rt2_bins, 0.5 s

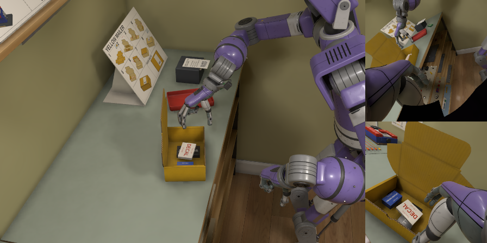R 509 37 932, -3 24 -97, 98 22 2, 79, tips 15 0 125, 24 93 125, 6 94 125, -10 40 66. L 258 392 951, 0 0 -100, -50 86 0, 54, tips 15 -13 124, 24 -81 125, 6 -81 126, -10 -40 66. Base. Camera 419 1296 1921, 9 -79 -61, -100 -8 -4

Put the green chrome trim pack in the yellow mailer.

0 112 27 131 114 123 158 46 128 128 128 128 128 128 128 128 128 128 128 128 128 128 128 128 128 128 111 128 128 128 128 128 128 128 128 128 128 128 128 128 128 128
